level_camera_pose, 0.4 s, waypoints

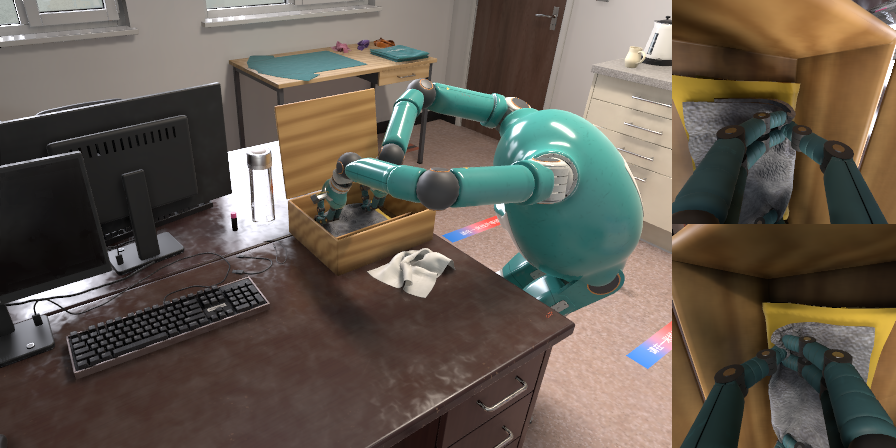R 103 758 1413, -23 87 44, 49 50 -71, 0, tips 0 -5 145, 12 6 146, -12 4 146. L -35 754 1327, -33 86 38, -48 -50 72, 0, tips 0 5 145, 12 -5 146, -12 -5 147. Base. Camera 810, 0 51 86, 100 -1 0
R526690603477587544549550429000t500500500i500500500m500500500 L491689582467586538452450572000t500500500i500500500m500500500 B500500500

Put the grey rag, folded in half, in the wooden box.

R526690602478587544549549428024t500484500i500515500m500515500 L492689581468587537452451573024t500517500i500485501m500486500
